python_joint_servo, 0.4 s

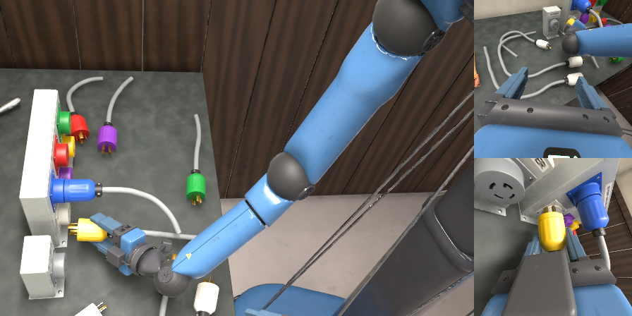R joints -15 16 45 -86 -67 46, 587 -295 886, 53 -81 -25, -16 -39 91, 49. L joints -8 -30 121 45 -47 120, 389 54 989, 61 -61 -50, -74 -67 -7, 94. Torso joints 802. Base. Camera 635 278 1909, -33 -53 -78, -93 34 16
right.servo_j([-0.257, 0.286, 0.785, -1.496, -1.168, 0.803])
right.gripper.move(0.049)
left.servo_j([-0.139, -0.515, 2.110, 0.792, -0.827, 2.094])
left.gripper.move(0.094)
torso.move(0.802)
base.move(0.000, 0.000, 0.000)

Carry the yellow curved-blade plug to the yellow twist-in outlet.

right.servo_j([-0.268, 0.164, 1.291, -1.303, -1.251, 0.364])
right.gripper.move(0.039)
left.servo_j([-0.140, -0.513, 2.108, 0.791, -0.828, 2.095])
